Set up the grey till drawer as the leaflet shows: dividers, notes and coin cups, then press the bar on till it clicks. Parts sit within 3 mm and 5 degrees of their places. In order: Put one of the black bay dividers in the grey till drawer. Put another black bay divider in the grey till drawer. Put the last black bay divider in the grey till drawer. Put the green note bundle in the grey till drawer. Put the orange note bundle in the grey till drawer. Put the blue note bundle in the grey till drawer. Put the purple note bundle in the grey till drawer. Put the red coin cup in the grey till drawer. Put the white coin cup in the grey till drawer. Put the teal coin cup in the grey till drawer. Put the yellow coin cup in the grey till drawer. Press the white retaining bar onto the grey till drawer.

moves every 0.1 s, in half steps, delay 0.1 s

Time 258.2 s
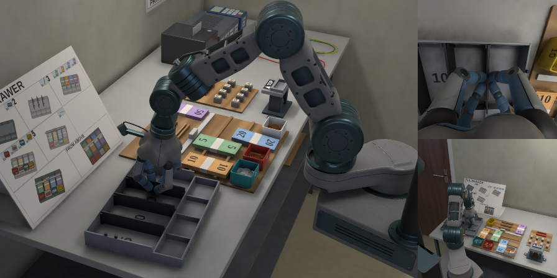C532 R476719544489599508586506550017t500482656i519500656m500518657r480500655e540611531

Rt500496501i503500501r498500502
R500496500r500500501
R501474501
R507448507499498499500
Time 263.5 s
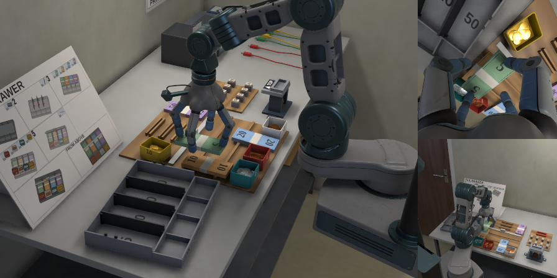C532 R500702569500600500536500593095t500443657i559500658m500557657r441500658e559602546

R450502402500496500500
R450502402r514500498
R448500401499496501500i486500498
R448500401
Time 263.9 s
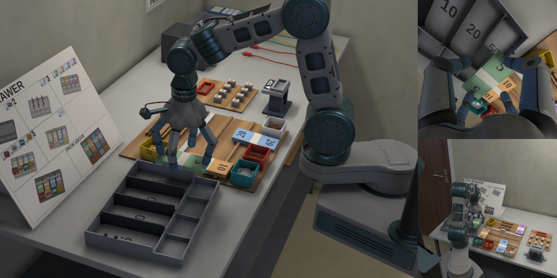C532 R489703549501600500534499594095t500443657i559500658m500557657r441500658e552604538

R450502402499496501500r514500498
R450502402i485500498r515500498
R449502403501496501500
R450502404
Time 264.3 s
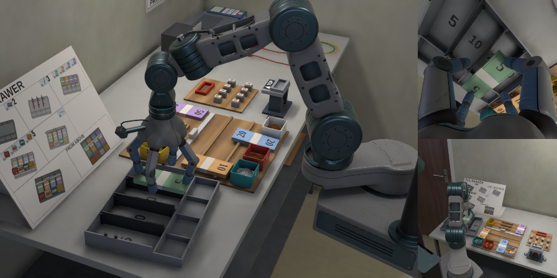C532 R478703528501600500532499595095t500443657i559500658m500557657r441500657e543608529

R450502402499496501500
R450504402499496501500i484500498r516500498
R450508404
R457516417499498501500
